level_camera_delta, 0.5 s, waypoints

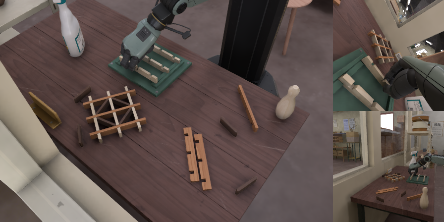R -133 735 751, -37 91 18, -63 -10 -77, 3, tips 20 46 148, 30 67 150, 9 68 149, -14 51 67. Base. Camera 777, -2 80 59, 100 2 0

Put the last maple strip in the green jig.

R500510499500500500497t505530487i497484493m498486493r500500500 B500500500
